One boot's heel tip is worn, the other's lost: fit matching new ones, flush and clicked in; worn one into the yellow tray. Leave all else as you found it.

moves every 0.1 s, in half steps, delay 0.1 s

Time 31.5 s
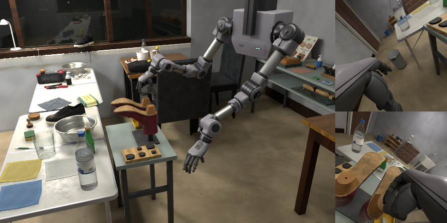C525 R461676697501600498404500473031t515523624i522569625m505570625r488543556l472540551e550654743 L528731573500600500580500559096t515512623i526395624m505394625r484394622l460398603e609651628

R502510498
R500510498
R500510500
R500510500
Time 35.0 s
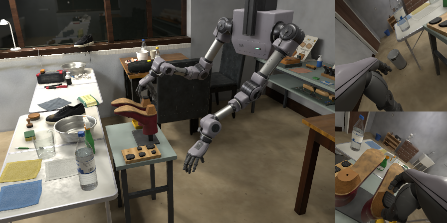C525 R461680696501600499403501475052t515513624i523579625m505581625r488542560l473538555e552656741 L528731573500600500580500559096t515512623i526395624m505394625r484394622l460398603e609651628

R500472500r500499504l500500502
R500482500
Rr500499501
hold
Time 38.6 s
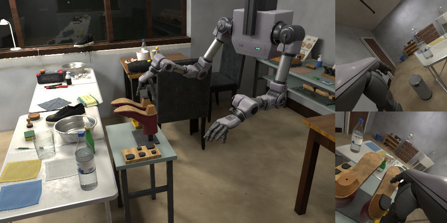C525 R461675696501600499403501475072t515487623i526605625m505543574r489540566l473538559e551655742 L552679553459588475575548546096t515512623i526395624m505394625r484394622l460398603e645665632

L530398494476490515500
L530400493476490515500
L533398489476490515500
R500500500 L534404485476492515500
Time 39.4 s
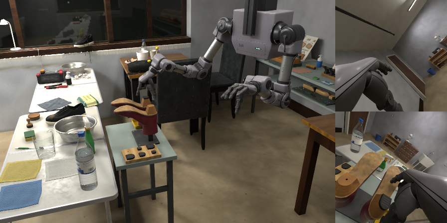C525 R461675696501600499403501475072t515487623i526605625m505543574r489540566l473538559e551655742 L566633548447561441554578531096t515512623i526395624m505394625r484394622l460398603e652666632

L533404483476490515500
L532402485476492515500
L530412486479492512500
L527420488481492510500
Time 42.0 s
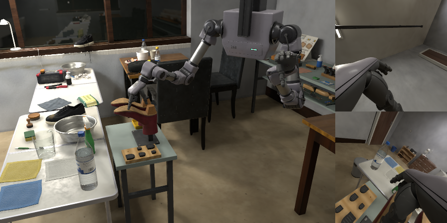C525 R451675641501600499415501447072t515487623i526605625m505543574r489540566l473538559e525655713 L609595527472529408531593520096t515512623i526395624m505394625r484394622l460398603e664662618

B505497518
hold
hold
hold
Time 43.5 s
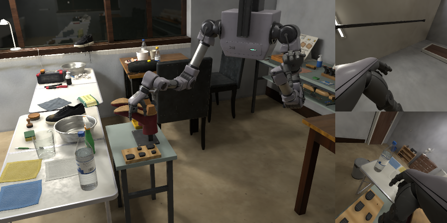C525 R453687629501600499412500453050t515503624i525592626m505543574r489540566l473538559e528658700 L615595526477529407530593521096t515512623i526395624m505394625r484394622l460398603e665662621

R512596474500524502500t500507489i499491489
R512596476501524504500i499490486
R511594478501522504500t500502496i500496493
R511586478500520502500t500500499i500499498
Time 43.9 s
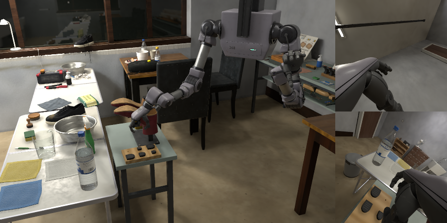C525 R455708624499600499405499470033t515514611i524580615m505543574r489540566l473538559e537660690 L615595526477529407530593521096t515512623i526395624m505394625r484394622l460398603e665662621

R508580483500516502500t501507497i500496500m500500499r500500499
R505570489500510502500t500501499i500499498m500501500r500499500
R503556495500506502500t500504500i500496499m500500499r500500499
R500542500t499497500i500501498m500500501r500500501
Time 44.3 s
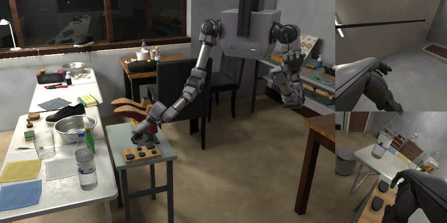C525 R457726620498600499402498481027t516518608i524576611m505544574r489540566l473538559e538658681 L615595526477529407530593521096t515512623i526395624m505394625r484394622l460398603e665662621

R500524500t500498500i500501499
hold
hold
hold
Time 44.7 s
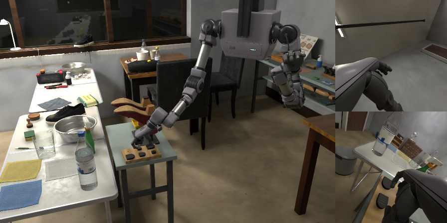C525 R457732620497600499402497482030t516516608i524577610m505544575r489540567l473538559e537657679 L615595526477529407530593521096t515512623i526395624m505394625r484394622l460398603e665662620

Rr500500499
hold
hold
R500500502
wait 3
R500514498
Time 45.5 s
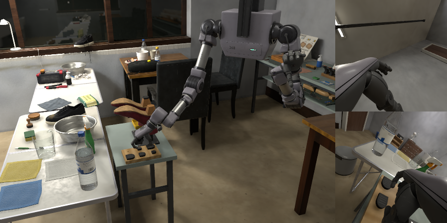C525 R457732620497600499402497482030t516516608i524577610m505544575r489540566l473538559e537658680 L615595526477529407530593521096t515512623i526395624m505394625r484394622l460398603e665662620

R498530498
R498536500
R498536500
R500532500
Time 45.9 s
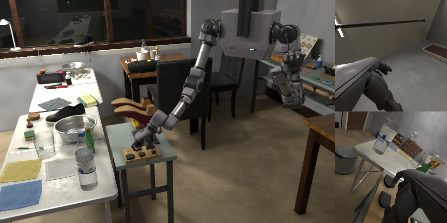C525 R457737620498600499402497482030t516516608i524577610m505544575r489540566l473538559e535656677 L615595526477529407530593521096t515512623i526395624m505394625r484394622l460398603e665662620

R500522500498500500500
R500510500
R500504500
hold
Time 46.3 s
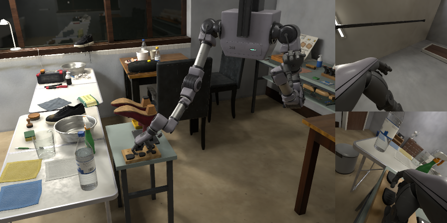C525 R457742620498600499402497482030t516516608i524577610m505544575r489540566l473538559e533654674 L615595526477529407530593521096t515512623i526395624m505394625r484394622l460398603e665662620

hold
Rt500501500i500498500
Rt500505500i500495500
Rt500508500i499492500
Rt500506500i500495500
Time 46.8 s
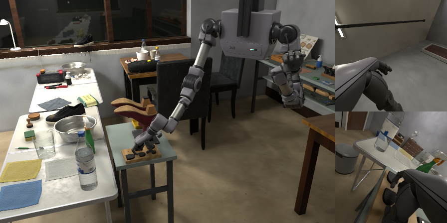C525 R457742620498600499402497482028t516517608i524575610m505544575r489540566l473538559e533654673 L615595526477529407530593521096t515512623i526395624m505394625r484394622l460398603e665662620

Ri500495500
Rt500501500i500497500
Rt500501500i500497500
Rt500504498i499494497m500500499
Rt502519493i499481490m500500497r500500498l500500498
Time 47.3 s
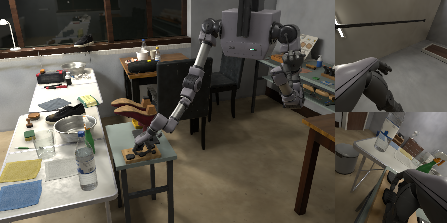C525 R457742620498600499402497482019t516522609i523569610m505544575r489540566l473538559e533654673 L615595526477529407530593521096t515512623i526395624m505394625r484394622l460398603e665662620

Rt504530486i498472481r500500497
Rt504529487i498473483m500500497l500500497
R500496502i498473484m500500497r500500497
R500490502t504527488i498475485m500500497r500500497l500500498
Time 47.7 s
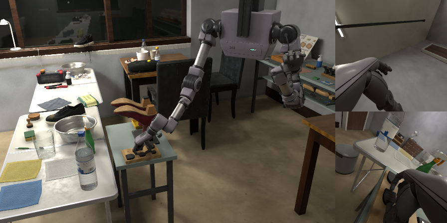C525 R457742620498600499402498482019t515522609i523569610m505544572r489540563l473538557e533654673 L615595526477529407530593521096t515512623i526395624m505394625r484394622l460398603e665662620

R500484502t504525489i498476487m500500497l500500498
R500478500t504523490i498479488m500500497r500500497l500500498
R500472500t504520491i498481490m500500497l500501498
R500472500t504518492i499483491m500500497r500501497l500501498
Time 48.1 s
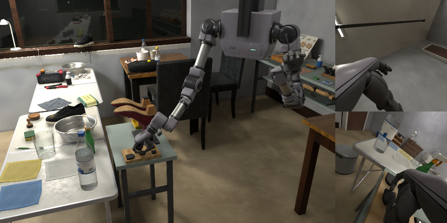C525 R457739620498600499402497482019t514522610i523568610m505544568r489540560l473538554e535655676 L615595526477529407530593521096t515512623i526395624m505394625r484394622l460398603e665662620

R500482500t504517493i499484492m500500497l500501498
Rt504516494i499485493r500501498l500501498
Rm500501498r500501499
Rt503515494i499486493r500501499l500501499
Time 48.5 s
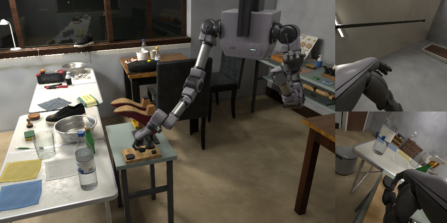C525 R457735620498600499402498482019t515522609i523568610m505544564r488541557l472539552e536657678 L615595526477529407530593521096t515512623i526395624m505394625r484394622l460398603e665662620

R500496500r500502499
R505480507502500500500
R509460516502502500500
R515440526
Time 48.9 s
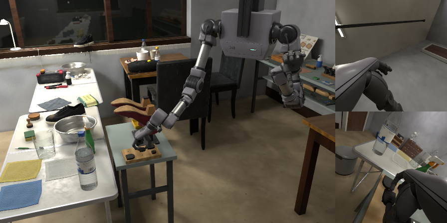C525 R457733621498600499402497482019t515522609i523568610m505545563r488543556l472540551e537658680 L615595526477529407530593521096t515512623i526395624m505394625r484394622l460398603e665662620

R517424533502502500500
R520412539
R521408542502502498500
R520408548
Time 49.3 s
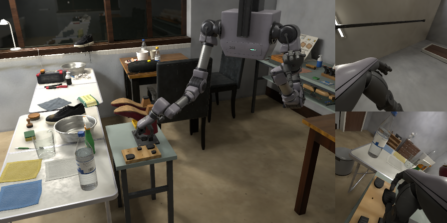C525 R461717627497600500401497484019t515522609i523568610m505545563r488543556l472540551e543662690 L615595526477529407530593521096t515512623i526395624m505394625r484394622l460398603e666662620

R517410551500502498500
R513412560
R508416565499502496500
R505420569
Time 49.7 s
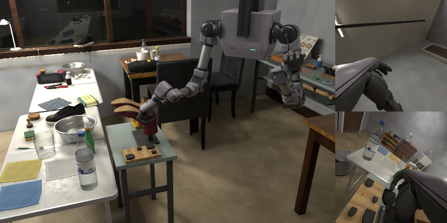C525 R465697639498600500401498485019t515522609i523568610m505545563r488543556l472540551e545664703 L615595526477529407530593521096t515512623i526395624m505394625r484394622l460398603e666662620

R504420573498502498500
R504428575498502498500
R502434574501502496500
R502446572
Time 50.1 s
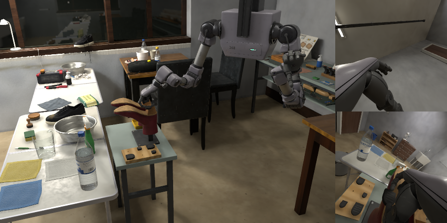C525 R467680655499600498401499486019t515522609i523568610m505545563r488543556l472540551e536660722 L615595526477529407530593521096t515512623i526395624m505394625r484394622l460398603e666662620

R502464564
R503498540501502496500
R502522517
R502522502
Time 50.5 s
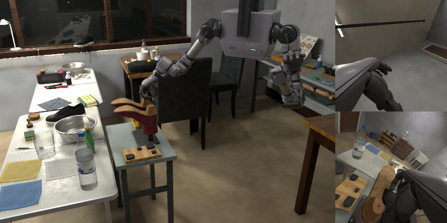C525 R468673668501600499401501487019t515522609i523568610m505545563r488543556l472540551e523646745 L614595526477529407530593522096t515512623i526395624m505394625r484394622l460398603e666662620

R500508502502500500500
R498500502
hold
hold
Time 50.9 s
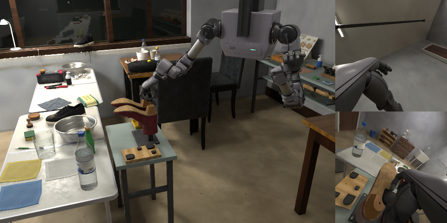C525 R468676668502600500401502487019t515522609i523568610m505545563r488543556l472540551e524647745 L615595526477529407530593521096t515512623i526395624m505394625r484394622l460398603e665662620

R502504498
R505506497498502500500
R507508495
R507508495500502502500
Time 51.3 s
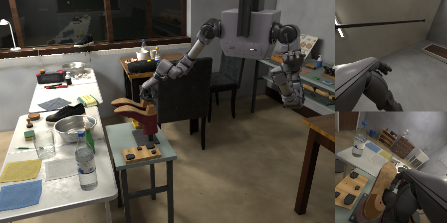C525 R468676668502600499401502488019t515522609i523568610m505545563r488543556l472540551e526648744 L615595526477529407530593521096t515512623i526395624m505394625r484394622l460398603e665662620

R507508495500502502500
R507510495
R502510498
R500510500
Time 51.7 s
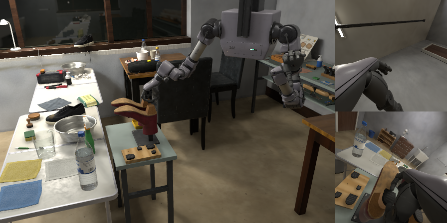C525 R470678667501600499401501489019t515522609i523568610m505545563r488543556l472540551e530652741 L615595526477529407530593521096t515512623i526395624m505394625r484394622l460398603e665662620

R500510500
R500512500
R500512500
R500512500t503516494i499486494
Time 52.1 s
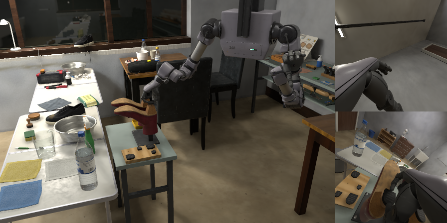C525 R470681667501600499401501489019t515522609i523568610m505545563r488543556l472540551e532653741 L615595526477529407530593521096t515512623i526395624m505394625r484394622l460398603e665662620

R502512502
R503514503
R503516503t503518493i499484492
R504514501
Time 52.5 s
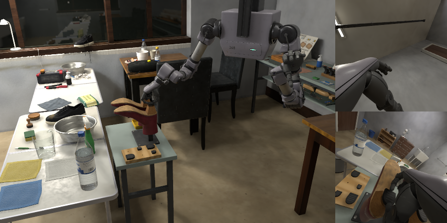C525 R470682667501600499401501489019t516522609i523568610m505545563r488543556l472540551e533653741 L614595526477529407530593521096t515512623i526395624m505394625r484394622l460398603e665662621

R502500500500500500500i499483492
Rt503518494
Rt503518493i499482491
hold
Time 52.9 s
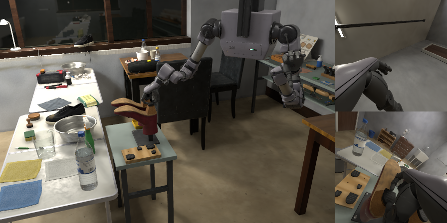C525 R470683667500600499401500489019t516523608i523569610m505545563r488543556l472540551e533653741 L615595526477529407530593521096t515512623i526395624m505394625r484394622l460398603e665662620

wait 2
R500502500
R504508501
R506516501500498502500
R509524504500498502500
R511530505
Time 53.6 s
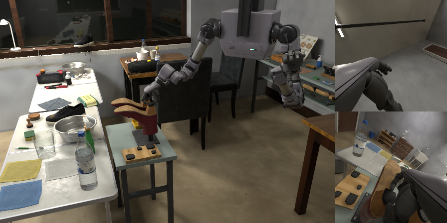C525 R470683667499600498401498488019t516523608i523569610m505545563r488543556l472540551e535653741 L614595526477529407530593521096t515512623i526395624m505394625r484394622l460398603e665662620

R511536505t502521493i498478488
R511536505t502524492i498474486
R511530507t503527490i498472485
Rt504531487i497469481
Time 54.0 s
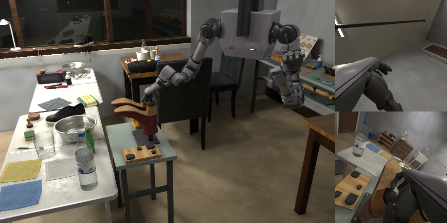C525 R470685667498600497401497488019t515523607i523570609m505545563r488543556l472540551e537654741 L614595526477529407530593521096t515512623i526395624m505394625r484394622l460398603e665662621

Rt504532486i497468480
Rt504533486i497467480
R509526504t503526490i498472486
R503514503t501509498i499489497
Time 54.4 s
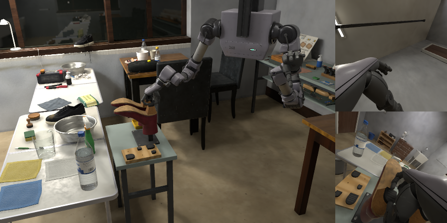C525 R471685667498600497401497488019t515524606i523572608m505545563r488543556l472540551e538654741 L614595526477529407530593521096t515512623i526395624m505394625r484394622l460398603e665662621

R498502502t500499500i500499500
R498498502t500498500i500500501
R496496499
Rt500498500i500502500
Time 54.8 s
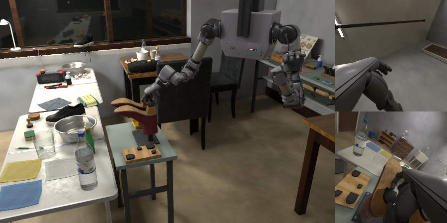C525 R470685667499600498401499488020t515523606i523571608m505545563r488543556l472540551e536654741 L615595526477529407530593521096t515512623i526395624m505394625r484394622l460398603e665662620

R500496500t500496501i500504500m500500501
R500494500t500493502i500506502m500499504r500498503l500499503
R500490502m500500506r500499505l500499504
R500484500t500496502i500503502m500500506r500499505l500499504
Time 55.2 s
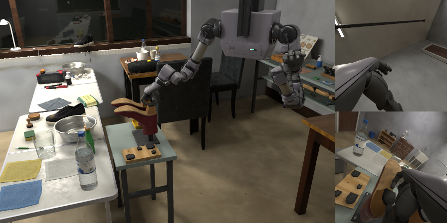C525 R470683667499600498401499488028t515517608i524576610m505544565r488542557l472539552e535654741 L615595526477529407530593521096t515512623i526395624m505394625r484394622l460398603e665662620

R500478500m500500506r500499506l500499505
R500474500i500501500m500499505r500499505
R500468500r500499504l500499504
R500458500m500500502
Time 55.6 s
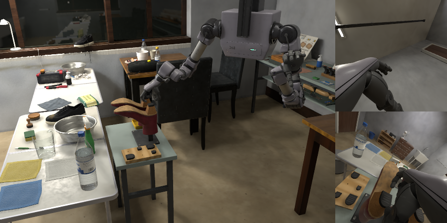C525 R470678667499600498401499488031t515515609i524578611m505544573r489541564l473538558e532652742 L615595526477529407530593521096t515512623i526395624m505394625r484394622l460398603e665662620

R498448500t501500500r500499501
R498444500
R500446500
R500468500
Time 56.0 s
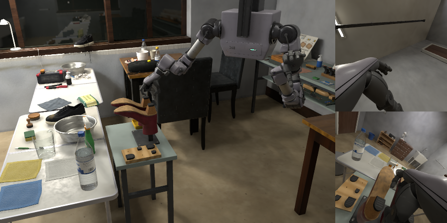C525 R470667667499600498401499488031t516515609i524578611m505544574r489540566l473538560e523646745 L615595526477529407530593521096t515512623i526395624m505394625r484394622l460398603e665662620

hold
hold
hold
R500500500
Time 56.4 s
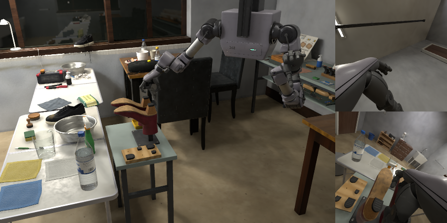C525 R470664667499600498401499488031t516514609i524578611m505544574r489540566l473538560e519643746 L615595526477529407530593521096t515512623i526395624m505394625r484394622l460398603e665662620

hold
hold
hold
hold
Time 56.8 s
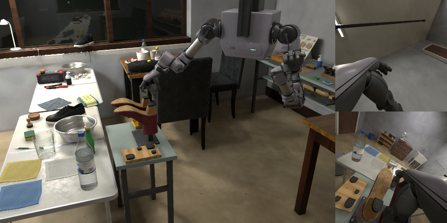C525 R470664667499600498401499488031t516514609i524578611m505544574r489540566l473538560e519643746 L615595526477529407530593521096t515512623i526395624m505394625r484394622l460398603e665662620

hold
hold
hold
hold
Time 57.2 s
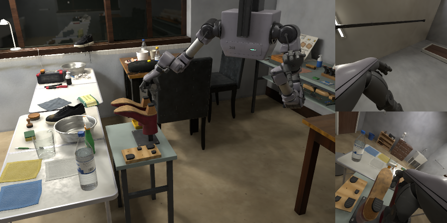C525 R470664667499600498401499488031t516514609i524578611m505544574r489540566l473538560e519643746 L615595526477529407530593521096t515512623i526395624m505394625r484394622l460398603e665662620

done
